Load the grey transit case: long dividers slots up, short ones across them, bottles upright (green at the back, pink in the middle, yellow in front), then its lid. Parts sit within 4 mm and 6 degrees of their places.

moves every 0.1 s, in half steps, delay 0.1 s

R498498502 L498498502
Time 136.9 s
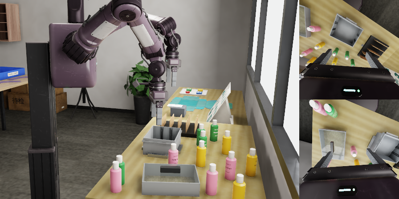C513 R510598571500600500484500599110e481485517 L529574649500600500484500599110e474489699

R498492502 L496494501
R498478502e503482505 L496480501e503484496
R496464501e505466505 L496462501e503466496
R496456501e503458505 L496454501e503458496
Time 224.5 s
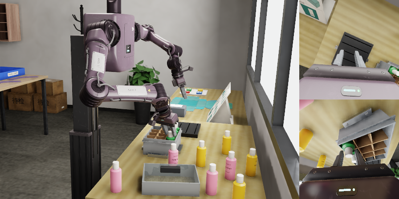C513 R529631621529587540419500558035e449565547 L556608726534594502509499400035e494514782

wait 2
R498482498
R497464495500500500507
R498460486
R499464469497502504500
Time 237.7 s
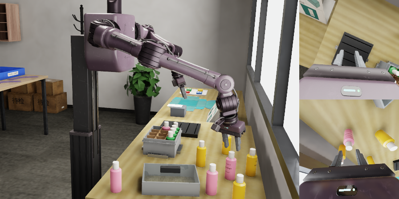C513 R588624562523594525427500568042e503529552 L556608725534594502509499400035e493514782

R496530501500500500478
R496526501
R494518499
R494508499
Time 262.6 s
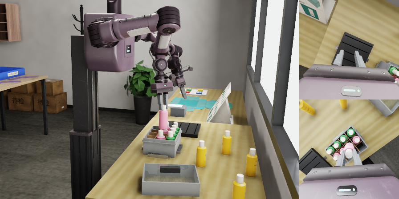C513 R520604635510599487425499434023e518496581 L556608726534594502509499400035e494515782

R496518499500498498500
hold
R496498499
hold
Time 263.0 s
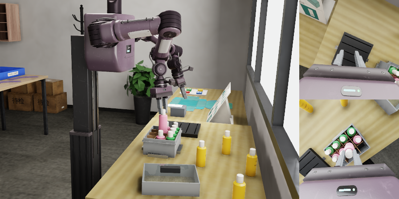C513 R520608636511599487425500434023e520500583 L556608725534594502509499400035e494515782

hold
hold
R497498495
R497498493
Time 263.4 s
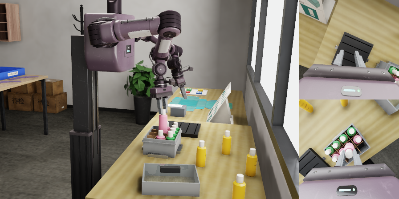C513 R520608636511599487425500434023e520500583 L556608726534594502509499400035e494515782

hold
hold
hold
R496506499500502500500
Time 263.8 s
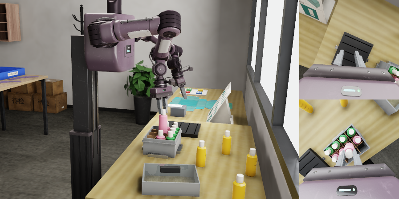C513 R520608635511599487425500434023e519500583 L556608726534594502509499400035e494515782

R494516499
R494522499
R496526499
R498540500
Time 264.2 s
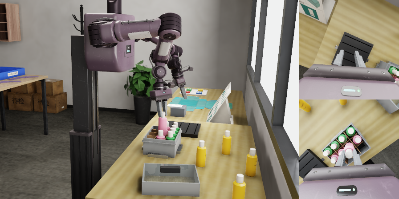C513 R519613635511599487425500434023e520503584 L556608726534594502509499400035e494515782

R496554497
R496560497e507536519
R498558498
R498546500500500500500
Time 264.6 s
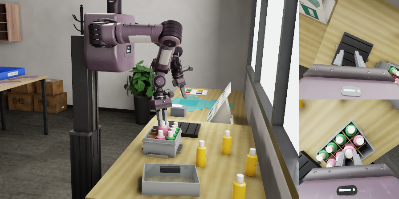C513 R519625635511599487425500434023e521510586 L556608726534594502509499400035e494515782

R496532499500500500512
R496520497
R496512497
R496506499
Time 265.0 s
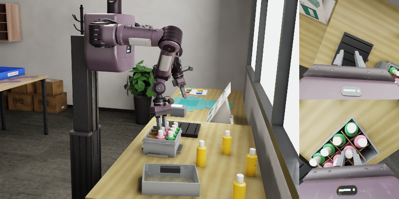C513 R519632635511599487425500434023e521516588 L556608726534594502509499400035e494515782

hold
hold
hold
hold
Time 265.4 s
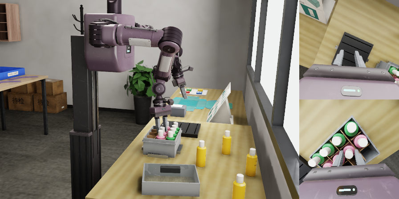C513 R519633635511599487425500434035e521516588 L556608726534594502509499400035e494515782

hold
R498498498
R498496498
R498480498
R498462498500502500507
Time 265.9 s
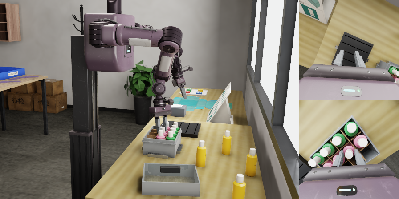C513 R519632635511599487425500434035e521516588 L556608726534594502509499400035e494515782

R503442492505510505500
R513432482511520508500
R529444462515526509500e475458423
R544462447514528511500
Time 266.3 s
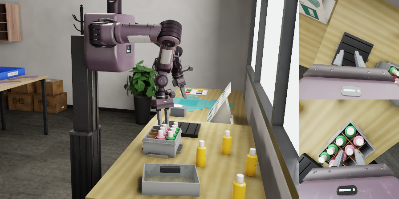C513 R521620634507599490420500440035e520509580 L556608726534594502509499400035e494515782

R551480440516530511500
R555492441517530509500
R557498439517530507500
R557500439517530505500
